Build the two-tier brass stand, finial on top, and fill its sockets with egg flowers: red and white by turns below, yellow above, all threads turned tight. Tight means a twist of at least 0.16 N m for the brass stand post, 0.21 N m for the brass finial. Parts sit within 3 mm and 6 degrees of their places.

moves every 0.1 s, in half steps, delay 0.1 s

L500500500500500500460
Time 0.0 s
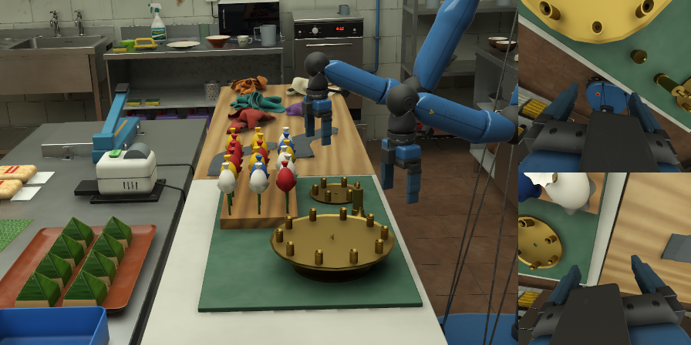C520 R539656753500600500460500592094e614622760 L578655634500600500460500592094e652619653

L505504515500494500460
L511510538500486500460
L516516564500478500500
L521520585500470500500
L527524596500464500473
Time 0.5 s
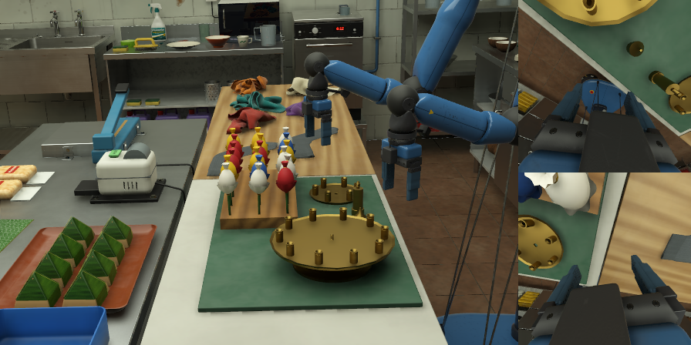C520 R539656752500600500460500592094e614622760 L581658644500600500449500586072e655621657

L529526599500462500500
L527526598500464500500
L525526597502464501500
L525524597502462501500
L527526598502462501500
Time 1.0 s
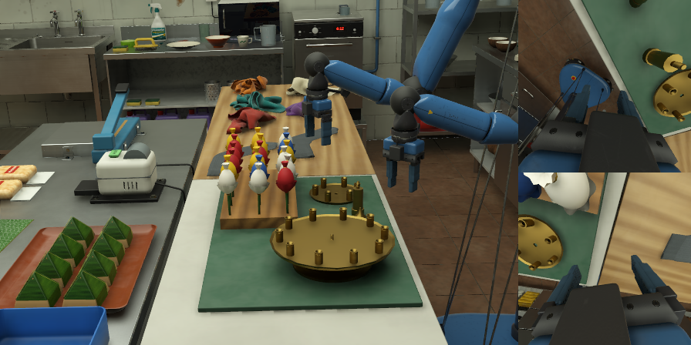C520 R539656753500600500460500592094e614622760 L588665671500600499422500563052e665625665

L524524593502466501500
L522522581501470498500
L517516562501476498500
L510508540502484501500
L505504519
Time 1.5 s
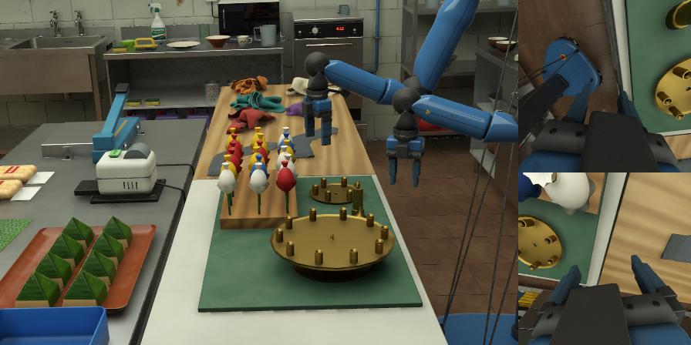C520 R539656753500600500460500592094e614622760 L594671693500600499408501539052e669626671

L502502507
hold
L500498500500500500500
hold
R500494500 L500494500
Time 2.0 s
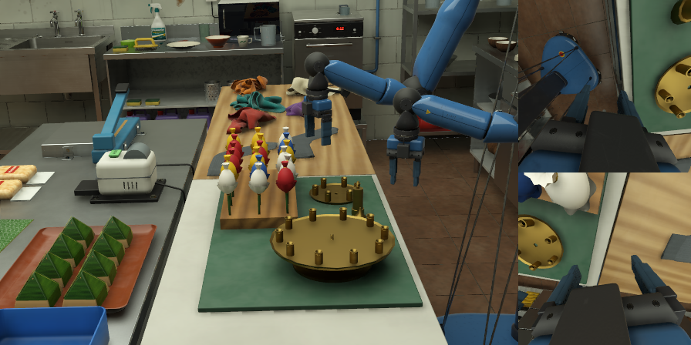C520 R539656753500600500460500592094e614622760 L594671694500600500407500537052e669626671

R500480500e500482500 L500482500e500482500
R500462500e500464500 L500464500e500464500
R502452501e500456500 L500452500e500456500
R502450501e498458499 L503450499e500458500
R502454501e498458499 L503454499e500460500
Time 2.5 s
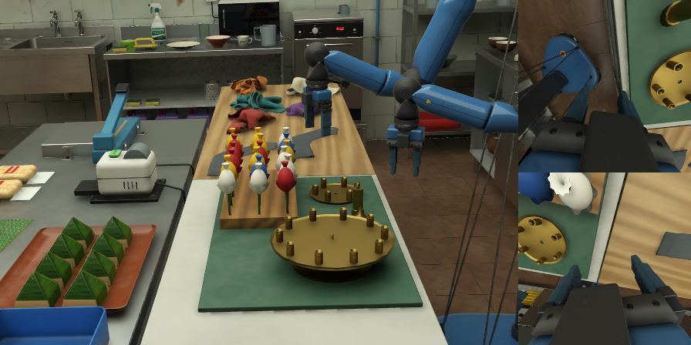C520 R539645753500600500460500592094e614613760 L594661694500600500407500537052e669618671

R500460500e500460500 L500460500e500460500
R500466500e502460501 L500466500e500460500
R500478500e504468500 L500478500e503466499
hold
L500500500
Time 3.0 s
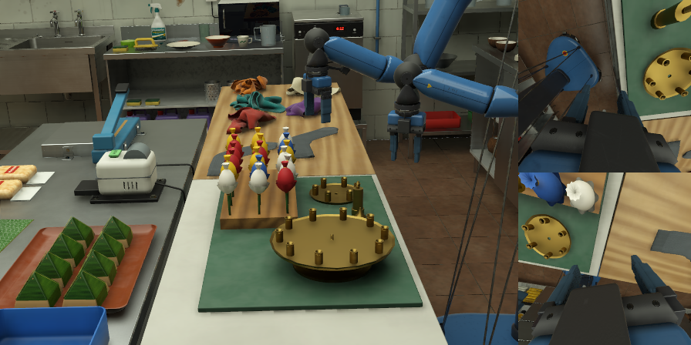C520 R539638753500600500460500592094e614605760 L594654694500600500407500537052e669609671

hold
hold
hold
B501502498
B505507493
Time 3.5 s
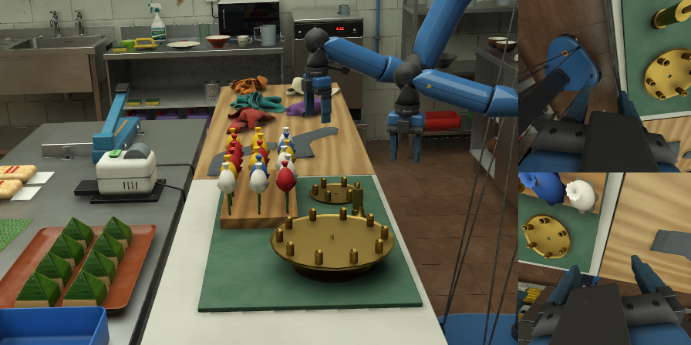C520 R539638753500600500460500592094e614605760 L594654694500600500407500537052e669609671

R501500498 B511515485
B518522477
B523529470
B527534465
B531539460
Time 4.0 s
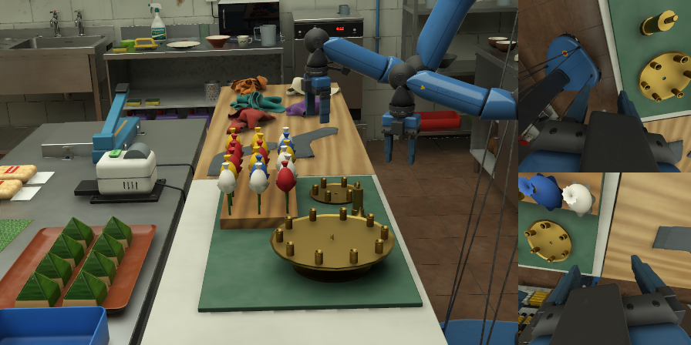C520 R538638752500600500468500595094e614605753 L588654689500600500411500545052e663609662

B534542456
B536544453
B537544452
B537544453
B535543455
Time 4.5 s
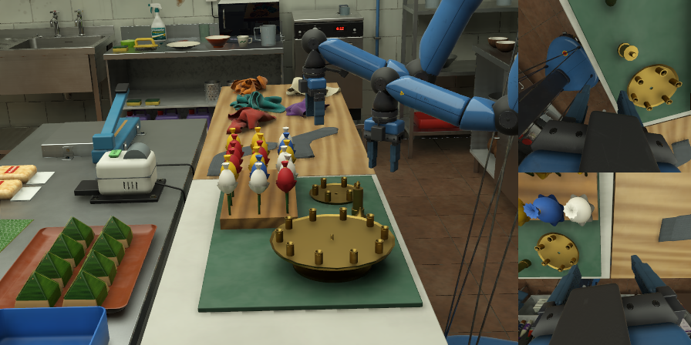C520 R536638748500600500485500599094e611605738 L575654678500600500420500559052e644609639

B532540458
B528535463
B524530468
B519524475
B513517482
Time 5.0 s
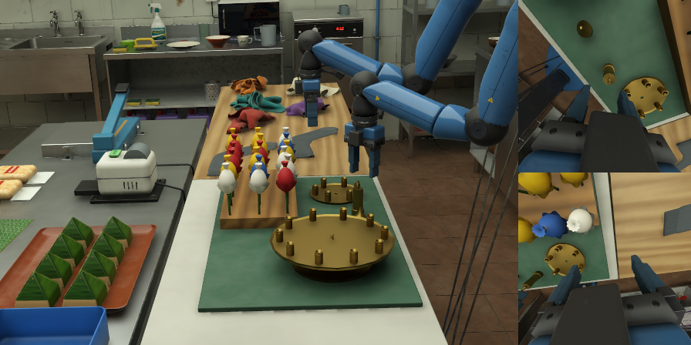C520 R533638745500600500499500600094e606605724 L561654670500600500429500570052e623609621

B507509490
hold
hold
hold
hold
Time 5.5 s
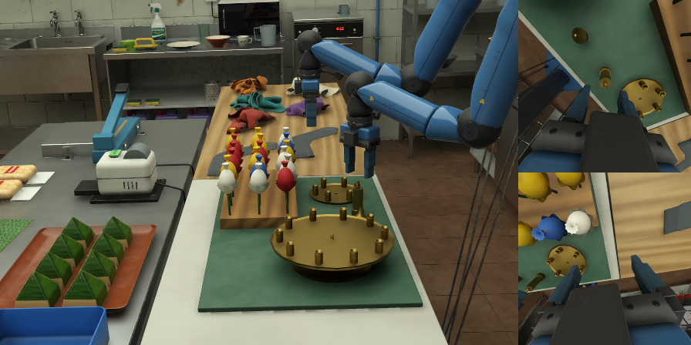C520 R533638746500600500502500600094e605605721 L559654670500600500431500572052e618609618

hold
hold
L497518497
L498538499
L498550499
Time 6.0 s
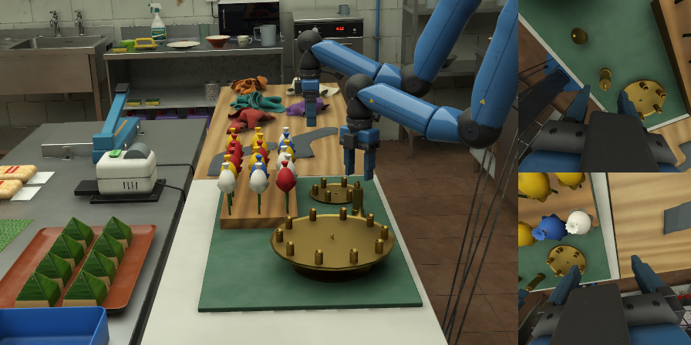C520 R533638746500600500502500600094e605605721 L559657669500600500431500572052e619609618

L498556499
L499560497
L501558498
L501546498
L500532500500500500460
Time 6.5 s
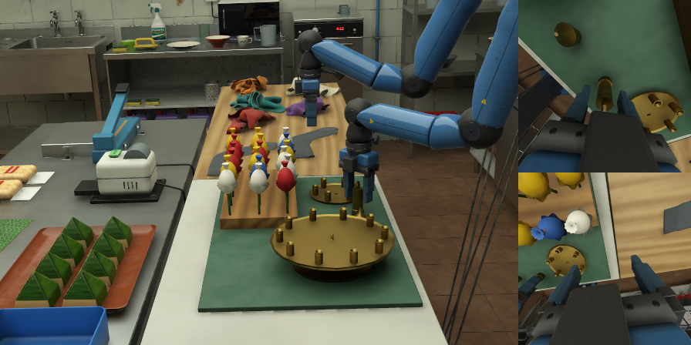C520 R533638746500600500502500600094e605605721 L559673669500600500431500572052e619609617

L500518500500500500460
L500508500502500501460
L500502500502500501460
L502500501500500500468
hold
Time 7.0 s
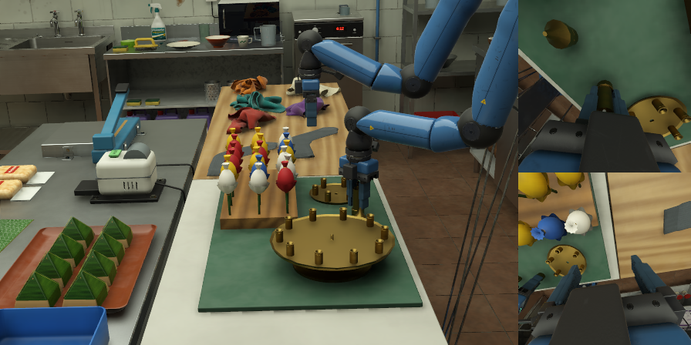C520 R533638746500600500502500600094e605605721 L558676669500600500431500572027e619609617

L500498500
hold
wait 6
L502496501
hold
hold
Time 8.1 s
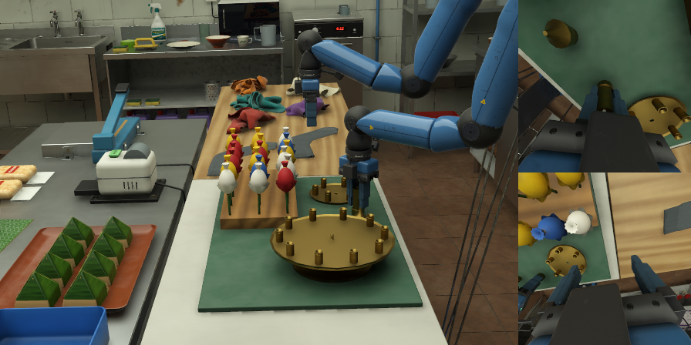C520 R533638746500600500502500600094e605605721 L559676670500600500431500572027e619609617

hold
L501472498
L498444495500496500500
L493420480502482501500
L485412460502466501500
L478424436502446501500
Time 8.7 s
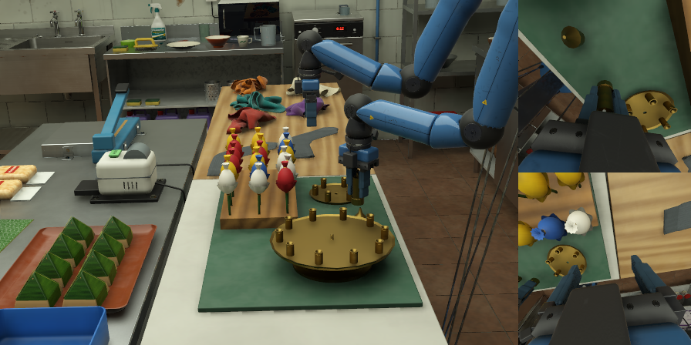C520 R533638746500600500502500600094e605605721 L558665668500600501427499568027e620610616

L470442416502430501500
L466456405502420501500
L463464400500414500500
L464472398499412502500
L465480397497410501500
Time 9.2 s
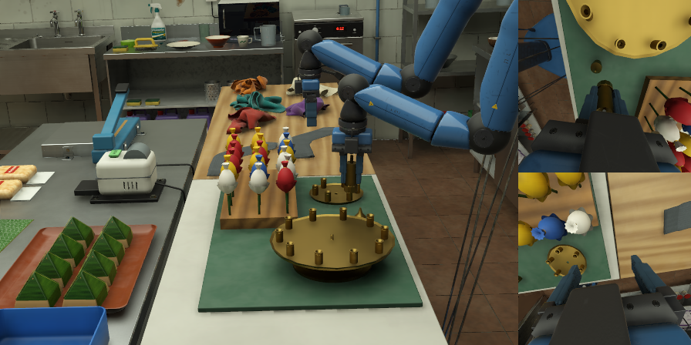C520 R533638746500600500502500600094e605605721 L550650645498600503400498509027e620611610

L463488396498406499500
L463496396498404499500
L464504394499402497500
L465508397499402497500
L469514409499412497500
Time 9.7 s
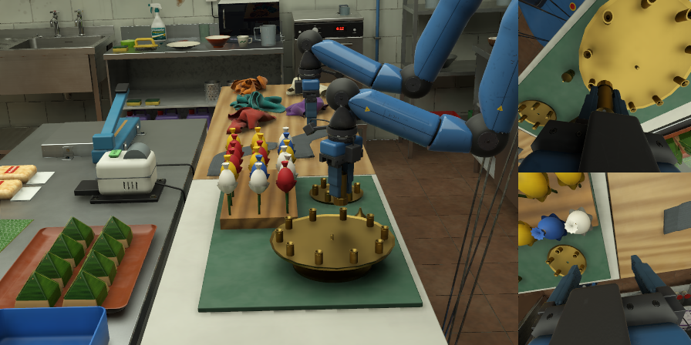C520 R533638746500600500502500600094e605605721 L540648617498600500431499428027e617610605

L474518428501428498500
L484524458500456500500
L495528481500482500500
L500520496
hold
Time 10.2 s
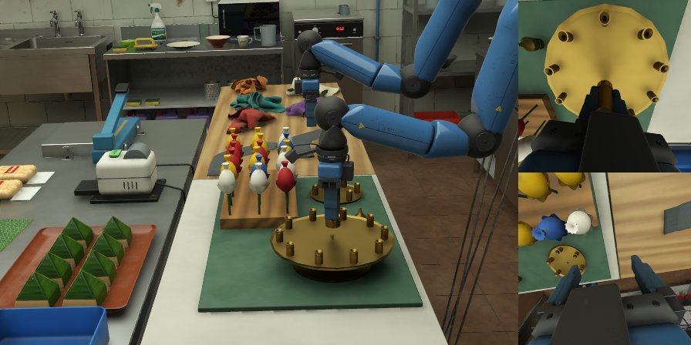C520 R533638746500600500502500600094e605605721 L534654601500600501478501403027e613609601

L502500501
L500500500
hold
hold
hold
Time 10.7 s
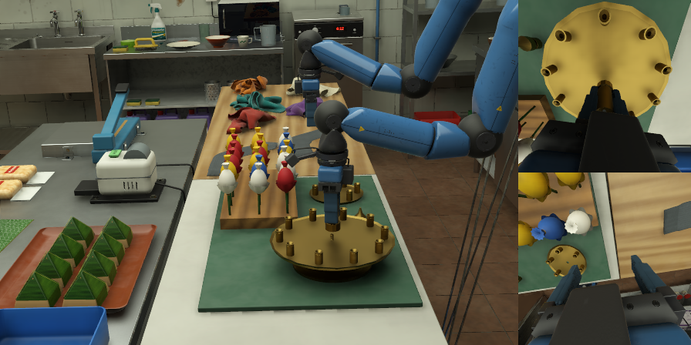C520 R533638746500600500502500600094e605605721 L534655601500600501478500402027e613609601

L499506497
L497512497497500501500
L499510497
L500504500500500500500
L500506500
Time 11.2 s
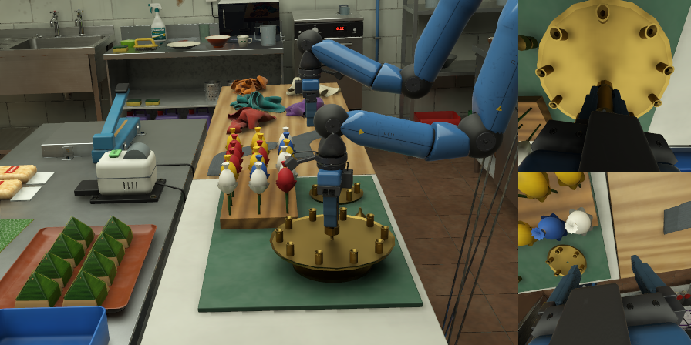C520 R533638746500600500502500600094e605605721 L534657600500600499478499402027e613609601

L500510500
L503514499
L503514499
L500510500
hold
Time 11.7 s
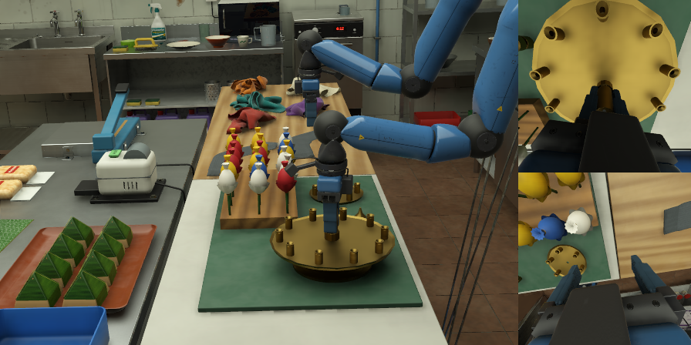C520 R533638746500600500502500600094e605605721 L534660600500600500478500402027e614609601

hold
hold
L502502501500550500500
L502502501500600500500
L502502501500616500500
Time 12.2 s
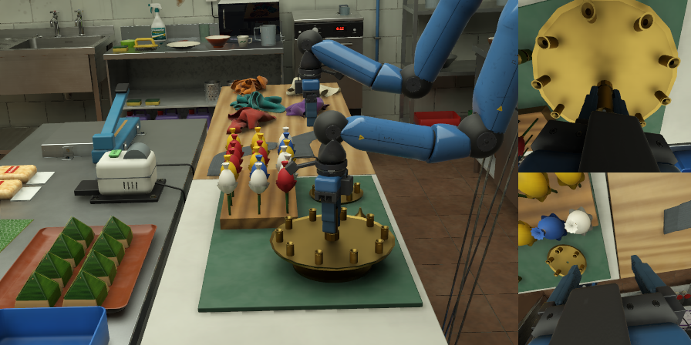C520 R533638746500600500502500600094e605605721 L534660600500600500454500411027e613609601

L502502501500618500500
L503502499500618500500
L503502499500618500500
L503502499500618500500
L503502499500618500500
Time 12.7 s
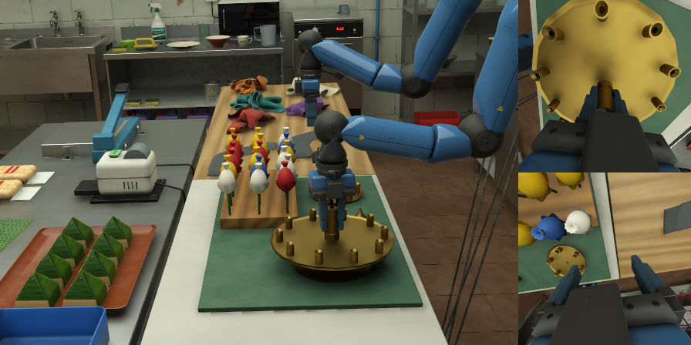C520 R533638746500600500502500600094e605605721 L534660600500600500400500503027e614609601

L501502498500618500500
L501502498500618500500
L501502498500618500500
L501502498500616500500
L501502498500616500500
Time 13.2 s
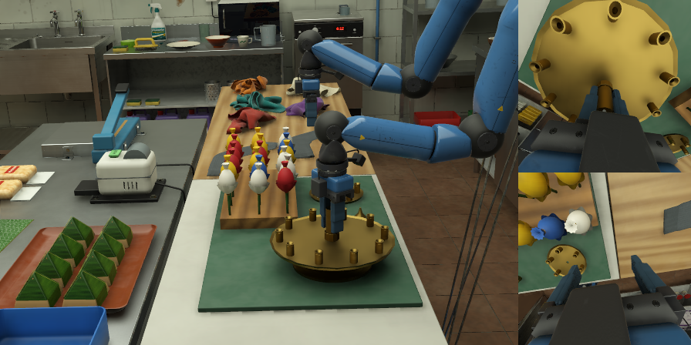C520 R533638746500600500502500600094e605605721 L534660600500600500459500591027e614609601

L499502497500618500500
L499502497498618499500
L499502497498618499500
L499502497500618500500
L498502499498618499500
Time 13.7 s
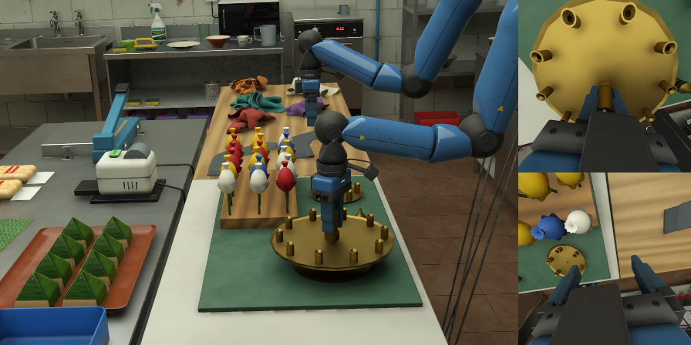C520 R533638746500600500502500600094e605605721 L534661600500600500572500569027e614609601

L498502499498618499500
L498502499500618500500
L498502499498618499500
L500502500498618499500
L500502500500618500500
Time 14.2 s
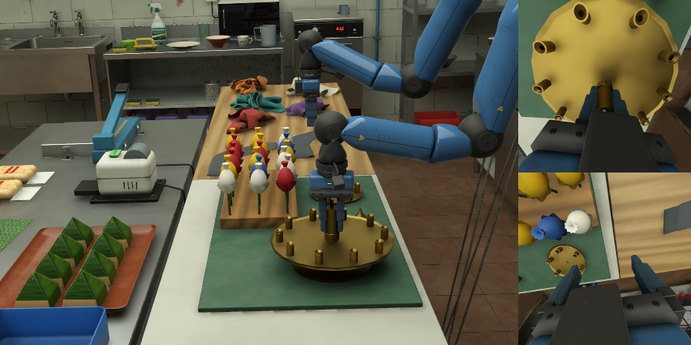C520 R533638746500600500502500600094e605605721 L534661600500600500597500476027e613609601

L500502500500616500500
L499502502500616500500
L500504500500610500511
L500504500500568500500
L500504500500524500500
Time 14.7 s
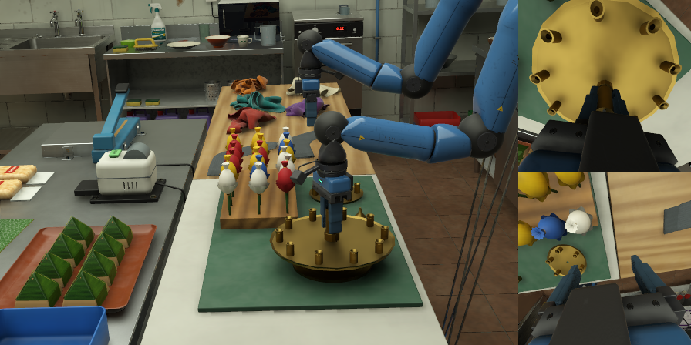C520 R533638746500600500502500600094e605605721 L534661600499600500528500404029e613609601

hold
hold
L502498501
hold
hold
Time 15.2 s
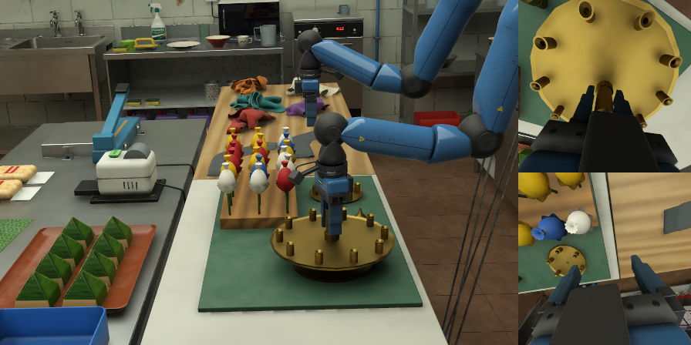C520 R533638746500600500502500600094e605605721 L534661600499600500524500403038e614609601

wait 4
L500500500
hold
hold
L500500500500450500500
L500500500500400500500
L500500500500384500500
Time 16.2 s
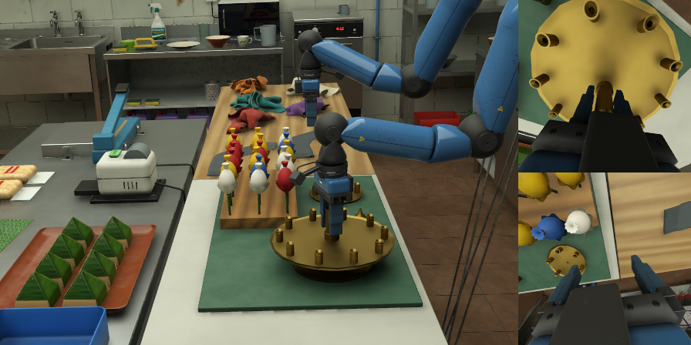C520 R533638746500600500502500600094e605605721 L534661600499600500539500408038e614609601

L500500500500384500500
L500500500500384500500
L500498500500382500500
L500498500500382500500
L502500501500382500500
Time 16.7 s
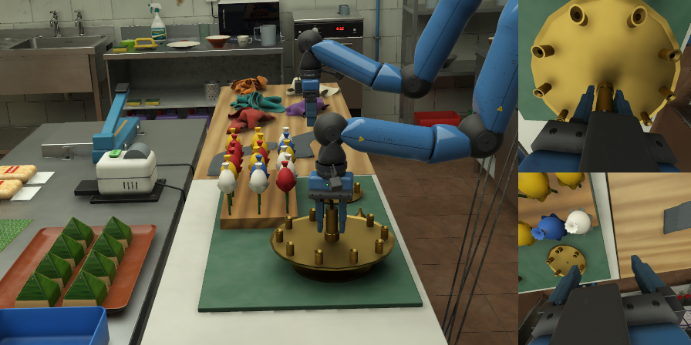C520 R533638746500600500502500600094e605605721 L534661600500600500600500505038e613609601

L502500501500382500500
L501500498500382500500
L501500498500382500500
L500500500500382500500
L502498501500382500500
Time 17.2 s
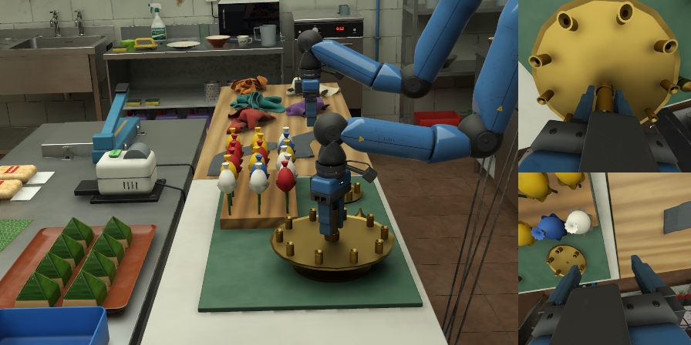C520 R533638746500600500502500600094e605605721 L534661600500600500549500587038e613609601

L502498501500384500500
L500500500500384500500
L500500500500382500500
L500500500500382500500
L500500500499382502500
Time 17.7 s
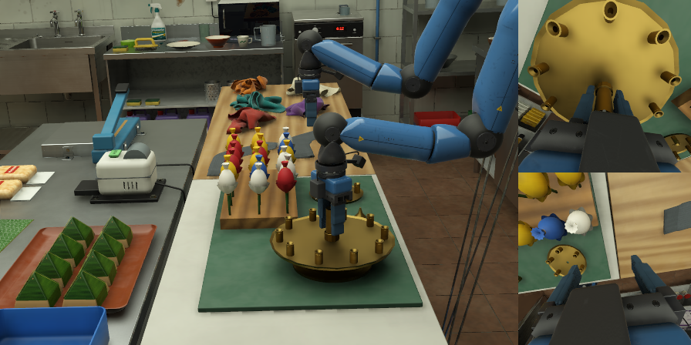C520 R533638746500600500502500600094e605605721 L534661600500600500443500582038e613609601

L500498500499382502500
L502498501500382500500
L502500501500382500500
L501500498500382500500
L501500498500382500500
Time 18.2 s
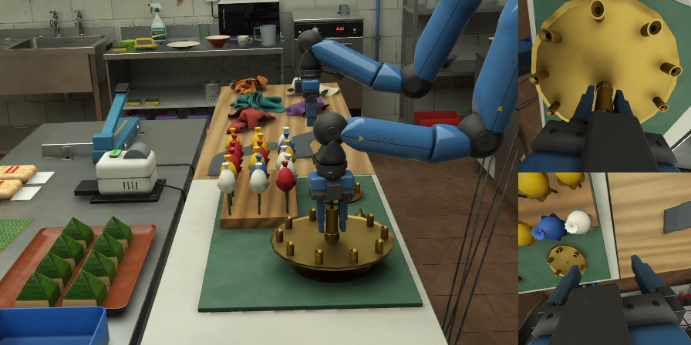C520 R533638746500600500502500600094e605605721 L534661600500600500401500484038e613609601

L500500500499384502500
L500500500499384502500
L502498501500390500462
L502498501500432500500
L500500500500478500500
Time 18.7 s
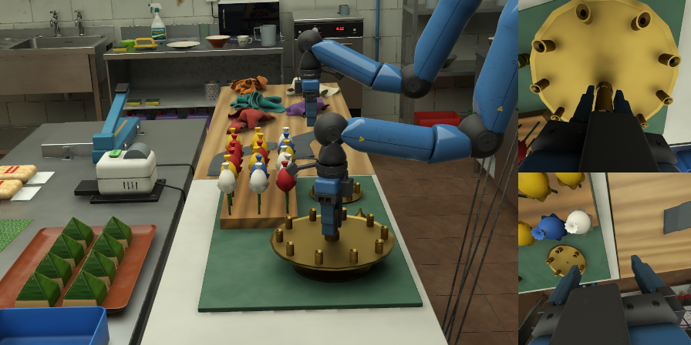C520 R533638746500600500502500600094e605605721 L534661600500600500469500405038e614609601

L500500500500496500500
hold
hold
L500500500500510500500
L500500500500550500500
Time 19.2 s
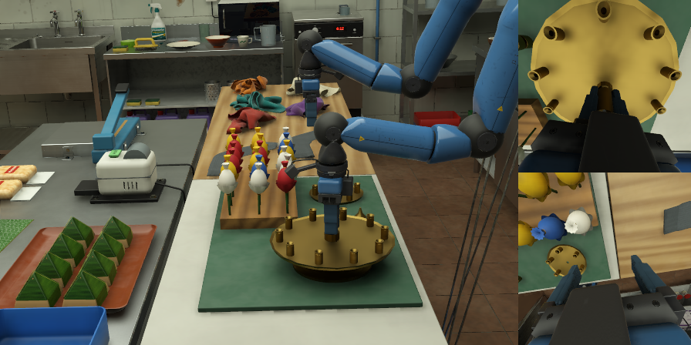C520 R533638746500600500502500600094e605605721 L534661600500600500479500402026e614609601

L500500500500594500500
L500500500500614500500
L500500500500618500500
L500500500500618500500
L500500500500618500500
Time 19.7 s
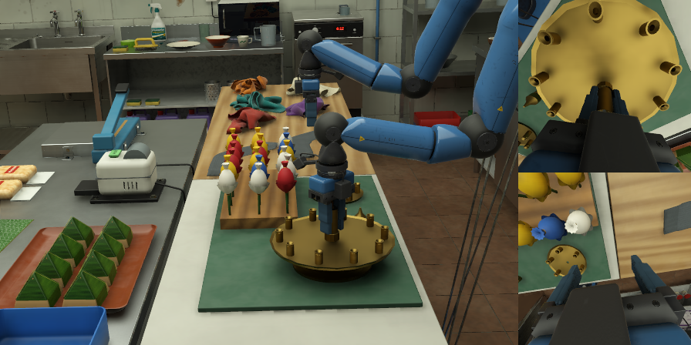C520 R533638746500600500502500600094e605605721 L534661600500600500414500449026e614609601

L500500500500618500500
L500500500500618500500
L500500500500618500500
L500500500501618498500
L500500500501618498500
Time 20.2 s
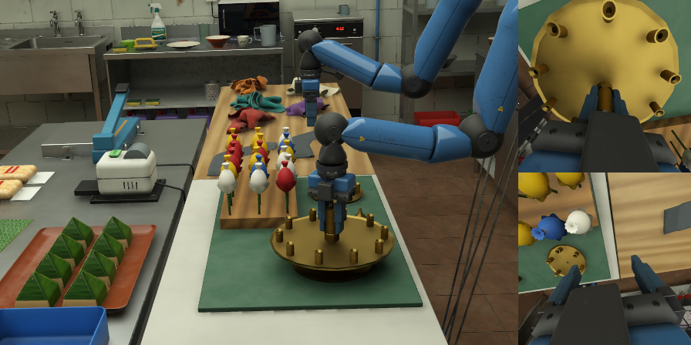C520 R533638746500600500502500600094e605605721 L534661600500600500416500555026e614610601

L500500500500618500500
L500500500500618500500
L500500500500618500500
L500500500498618499500
L500500500498618499500
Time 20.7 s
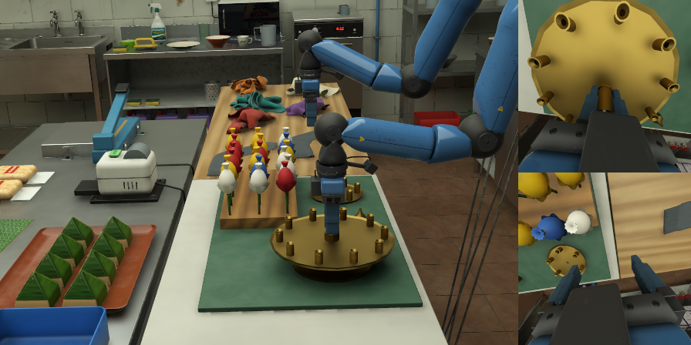C520 R533638746500600500502500600094e605605721 L534661600500600500524500597026e614609601

L500500500500618500500
L500500500498618499500
L500500500498618499500
L500500500500618500500
L500500500500618500500
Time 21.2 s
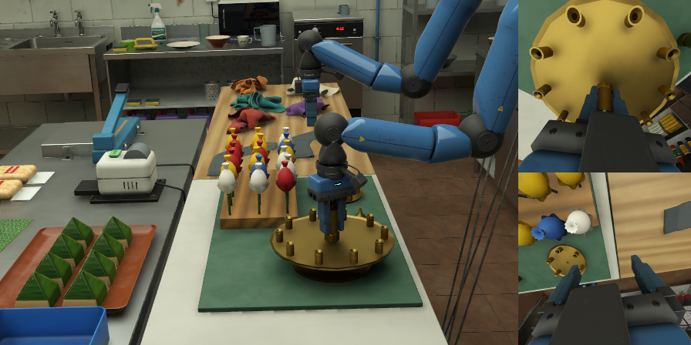C520 R533638746500600500502500600094e605605721 L534661600500600500595500531026e614609601

L500500500498618499500
L500500500500616500500
L500500500500616500500
L500500500500618500500
L500500500500610500511
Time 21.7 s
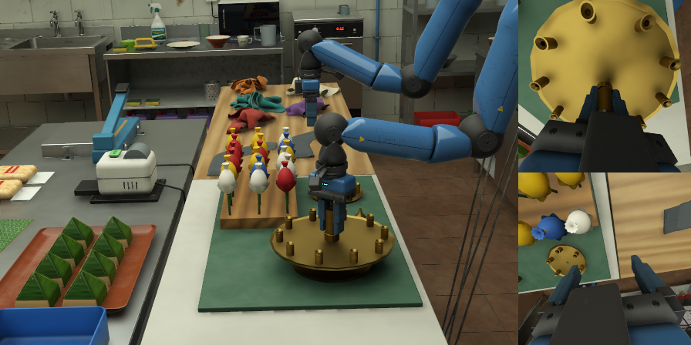C520 R533638746500600500502500600094e605605721 L534661600500600500570500429026e614609601

L500500500500570500500
hold
hold
hold
hold
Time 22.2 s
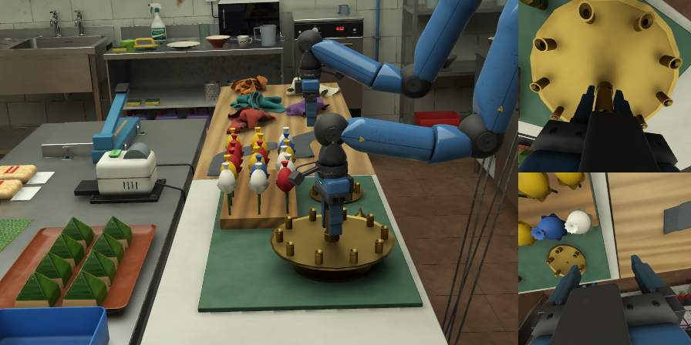C520 R533638746500600500502500600094e605605721 L534662600500600500524500403037e614609601

hold
hold
L500500500500450500500
L500500500500402500500
L500500500500386500500
L501500498500382500500
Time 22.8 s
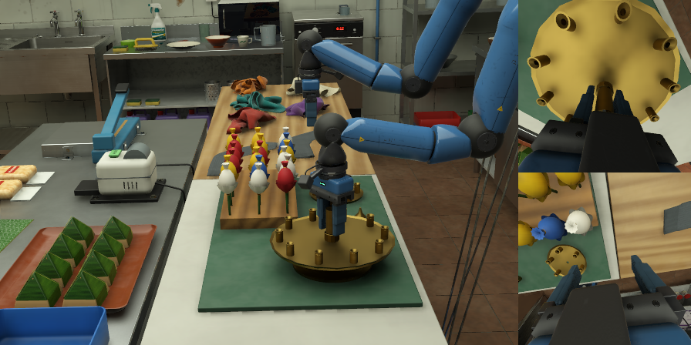C520 R533638746500600500502500600094e605605721 L534662600500600500566500425037e614609601

L501500498498382499500
L500498500498382499500
L499498502500382500500
L502500501500382500500
L503500499500382500500
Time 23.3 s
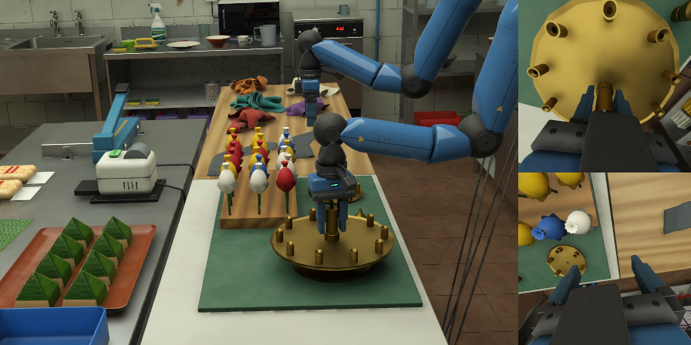C520 R533638746500600500502500600094e605605721 L534662600500600500596500527037e613609601

L500500500499382502500
L500500500499382502500
L500498500500382500500
L500498500500382500500
L500500500500384500500
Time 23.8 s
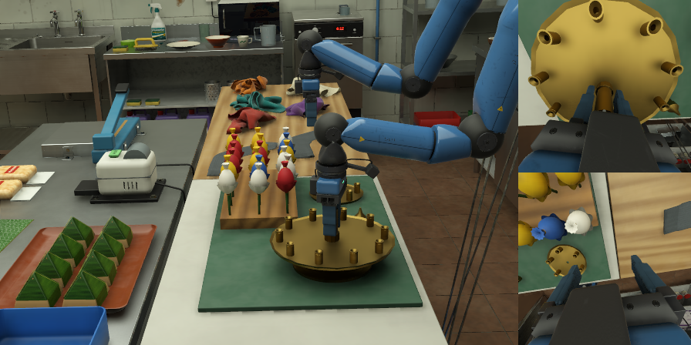C520 R533638746500600500502500600094e605605721 L534661600500600500506500600037e614609601

L500500500500382500500
L500500500500382500500
L500500500500382500500
L500498500500384500500
L503498499499384502500
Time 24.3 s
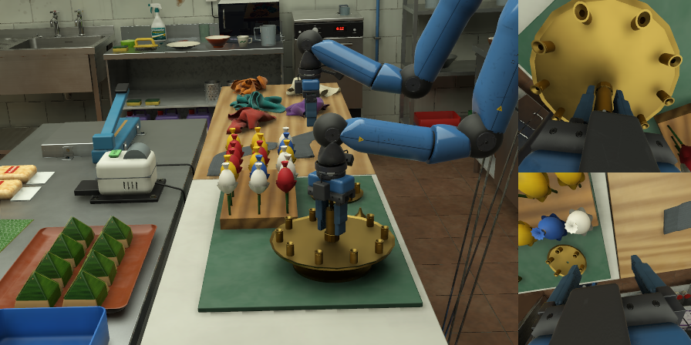C520 R533638746500600500502500600094e605605721 L534662600500600500419501559037e613609601

L502500501499382502500
L500500500500382500500
L500500500500382500500
L500500500500382500500
L500500500499382502500
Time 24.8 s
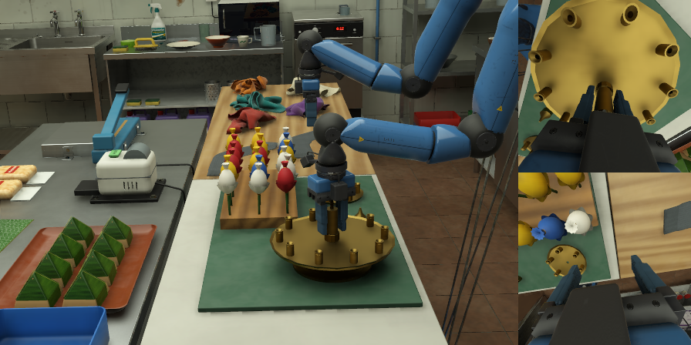C520 R533638746500600500502500600094e605605721 L534662600500600500418500443037e613609601

L500498500499382502500
L502498501500390500463
L500500500500432500500
L500500500
hold
